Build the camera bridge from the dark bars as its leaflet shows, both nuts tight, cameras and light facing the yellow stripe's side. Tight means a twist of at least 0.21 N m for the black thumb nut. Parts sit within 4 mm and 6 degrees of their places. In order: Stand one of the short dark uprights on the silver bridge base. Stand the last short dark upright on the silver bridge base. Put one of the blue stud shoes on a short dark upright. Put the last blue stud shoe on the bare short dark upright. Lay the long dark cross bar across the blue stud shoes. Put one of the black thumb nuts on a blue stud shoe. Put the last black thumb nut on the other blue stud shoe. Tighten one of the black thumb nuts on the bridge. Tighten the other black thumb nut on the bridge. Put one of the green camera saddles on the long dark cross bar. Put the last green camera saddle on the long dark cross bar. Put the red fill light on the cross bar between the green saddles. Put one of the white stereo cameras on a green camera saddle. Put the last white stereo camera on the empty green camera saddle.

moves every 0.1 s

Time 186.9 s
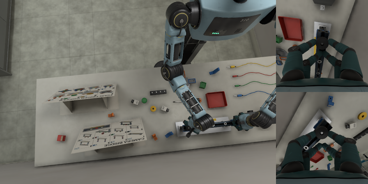C576 R580777267500600500425500566027t518478630i519521631m481507630r481493630e544727335 L649777270500600501521501402027t520522630i519479631m481494631r481508631e688703333

Rt500488500i500510499m500519500r500481500 Lt499512500i500488500m500478500r500519500
Rt500488501i500510500m500519501r500481501 Lt499511500i500488500
Rt500496501i500506500 Lt499504501i500494500
Rt500503500i500500501m500508500r500492500 Lt499497501i500501500r500507500
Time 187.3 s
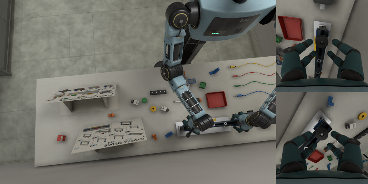C576 R579777267500600500425500566048t518467631i519530631m481524631r481476631e544727335 L648777270500600501521501402048t519533631i519468631m481475632r481525631e688703333

Ri500498500r500496500
Rt500503500 Lt500497500i500503500
hold
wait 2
R499500501499498500500 L500499501499499500500
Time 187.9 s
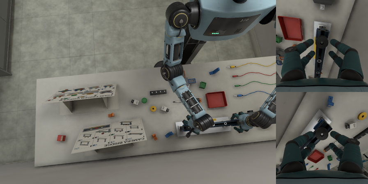C576 R579777267500600500425500566041t518472631i519528631m481528631r481472631e544727335 L649777270500600501521501402041t519528631i519471631m481472631r481528631e688703333

R498500503499486500500 L500499500499492500500
R496500504500471500500 L501499499500484500500
R493499505500456500500 L501499498500475500500
R491499504500445500500 L501500497500469500500
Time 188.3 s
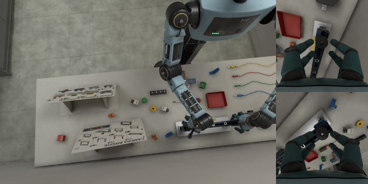C576 R579777267500600500411500546041t518472631i519528631m481528631r481472631e542727335 L649777270499600500534501406040t519528631i519472631m481472631r481528631e688704333

R489499503500439500500e477493493 L502500496500465500500e495500497
R489500502500437500500 L502499496500464500500
R490500501501442500500 L503499497500467500500
R492499499501449500500 L503499498500472500500
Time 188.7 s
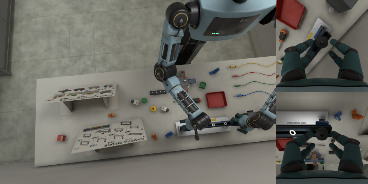C576 R575777268500600500402500481041t518472631i519528631m481528631r481472631e535725333 L650777268499600500567501426040t519528631i519472631m481472631r481528631e687704333

R494499499501465500500 L502499500500481500500
hold
L501499501
hold
